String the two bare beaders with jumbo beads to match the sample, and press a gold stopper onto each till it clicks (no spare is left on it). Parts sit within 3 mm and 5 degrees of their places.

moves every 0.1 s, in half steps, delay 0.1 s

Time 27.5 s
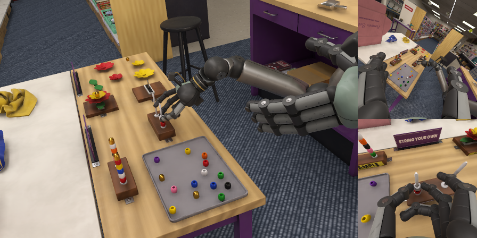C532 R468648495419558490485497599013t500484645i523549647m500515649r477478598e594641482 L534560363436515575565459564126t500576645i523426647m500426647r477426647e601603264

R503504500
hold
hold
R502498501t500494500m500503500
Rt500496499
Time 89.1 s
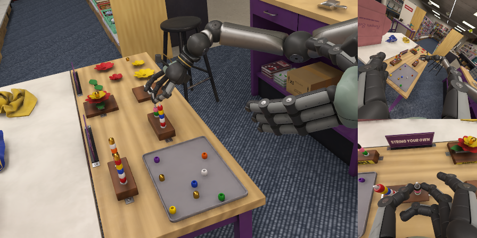C532 R461641514427565478469497595013t500484645i523549647m500515649r477478598e584609510 L534560363436515575565459564126t500576645i523426647m500426647r477426647e601603264

R504518498
hold
hold
hold
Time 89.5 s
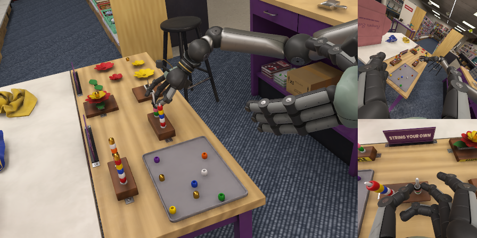C532 R461644514427565478469497595013t500484645i523549647m500515649r477478598e584610510 L534560363436515575565459564126t500576645i523426647m500426647r477426647e601603264

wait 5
Rt500494500m500503500
R504498498t500496499
Rt500496498m500503499
Rt500494499m500503499
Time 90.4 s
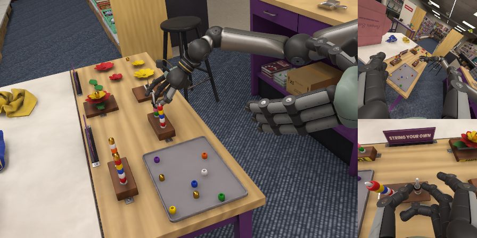C532 R461644514427565478469497595018t500481644i523549647m500517649r477478598e585610510 L534560363436515575565459564126t500576645i523426647m500426647r477426647e601603264

Rt500494500m500505500
Rt500496501
Rm500503500
Rt500499501m500502499
